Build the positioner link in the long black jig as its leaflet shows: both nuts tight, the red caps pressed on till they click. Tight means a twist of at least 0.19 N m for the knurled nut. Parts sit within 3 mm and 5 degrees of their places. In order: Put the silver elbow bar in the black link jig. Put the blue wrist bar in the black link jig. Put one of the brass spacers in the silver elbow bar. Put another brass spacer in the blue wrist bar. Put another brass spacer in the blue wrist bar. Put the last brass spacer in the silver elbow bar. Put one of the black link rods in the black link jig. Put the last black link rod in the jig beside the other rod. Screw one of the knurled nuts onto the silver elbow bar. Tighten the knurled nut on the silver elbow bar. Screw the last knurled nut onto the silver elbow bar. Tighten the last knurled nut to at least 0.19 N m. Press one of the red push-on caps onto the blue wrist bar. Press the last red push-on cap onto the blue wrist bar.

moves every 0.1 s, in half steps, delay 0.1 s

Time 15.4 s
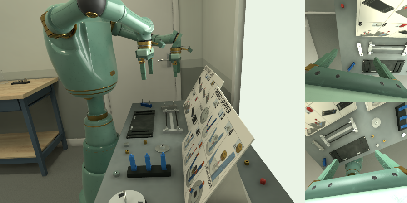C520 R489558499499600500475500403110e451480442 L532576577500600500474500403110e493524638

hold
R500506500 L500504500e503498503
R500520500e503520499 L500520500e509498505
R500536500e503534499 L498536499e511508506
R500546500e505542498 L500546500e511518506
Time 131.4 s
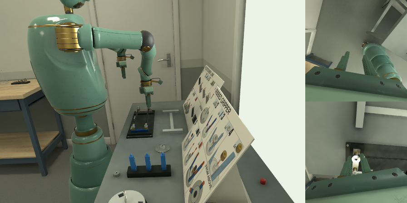C520 R484617555501600499516499401023e489517499 L439591646500600500526500403040e373510663

R499500502502610501500
R499500502502610501500
R499500502504608501500
R499500502502608501500
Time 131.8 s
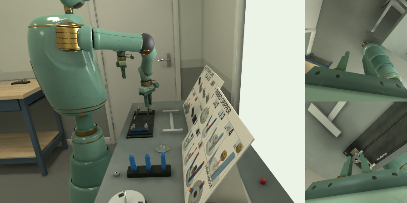C520 R484617555500600499438499422023e489521497 L439591646500600500526500403040e373510663

R499500502502608501500
R500502500503610499500e501526481
R500502500501610498500
R498502499500608500500
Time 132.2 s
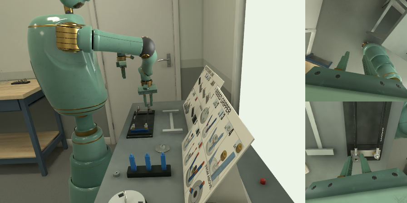C520 R484617556500600500400500494023e489525494 L439591646500600500526500403040e373510663

R498502499502608501500
R498502499502610501500
R498502499501610503500
R498502499501608503500
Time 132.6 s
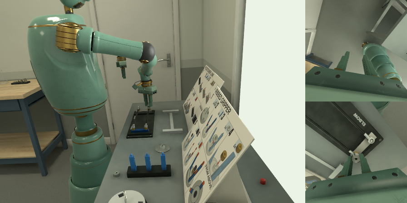C520 R484617556501600500428501570022e489530491 L439591646500600500526500403040e373510663

R498502499501608503500
R498502499499610502500
R497502501499610502500
R497502501502608501500
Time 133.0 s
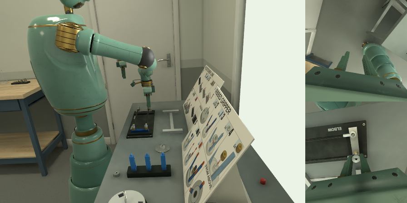C520 R484617555500600499503501600022e488535489 L439591646500600500526500403040e373510663

R498502499502608501500
R497504501502608501500
R497504501502608501500
R497504501502610501500
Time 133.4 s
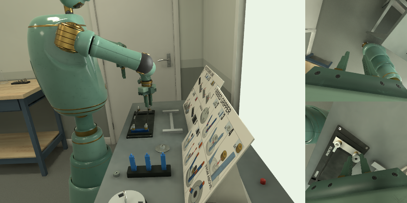C520 R484617555500600499576500565022e486541486 L439591646500600500526500403040e373510663

R497504501500602500500
R497504501500562500500
hold
R499504502502502501500
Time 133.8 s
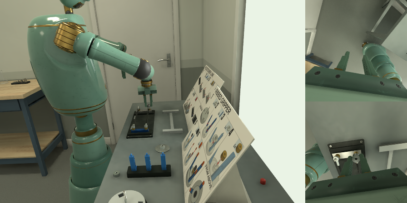C520 R484617555500600499600500502022e483546485 L439591646500600500526500403040e373510663

hold
R500500500500500500500
hold
hold
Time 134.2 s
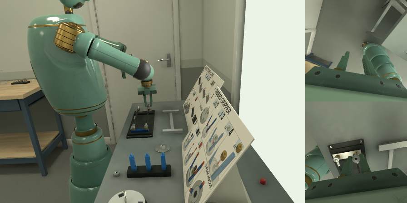C520 R484617555500600499600500500022e483547485 L439591646500600500526500403040e373510663

hold
R499502502502452501515
R499502502502406501512
R499502502500392500500
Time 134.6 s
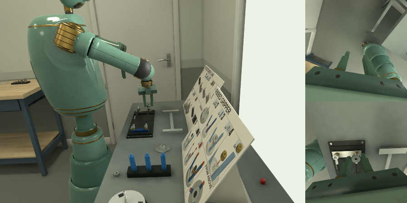C520 R484617556500600500597500525037e483546485 L439591646500600500526500403040e373510663

R500500500500392500500
R498498499500392500500
R498498499500392500500
R500496500500392500500
